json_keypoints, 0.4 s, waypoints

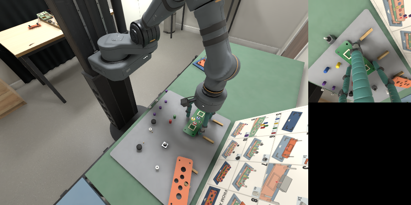R 547 -3 27, -1 0 -100, 100 0 -1, 95. Base. Camera 605 -362 572, -41 47 -78, 79 61 -5
{"arm": {"points": [547.4, -3.0, 146.9, 488.9, -3.5, 27.2, 604.4, -3.0, 26.6]}, "base": [0.0, 0.0, 0.000]}

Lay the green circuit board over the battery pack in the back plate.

{"arm": {"points": [547.0, -3.5, 147.6, 503.3, -3.9, 27.7, 589.8, -3.5, 27.4]}, "base": [0.0, 0.2, 0.000]}
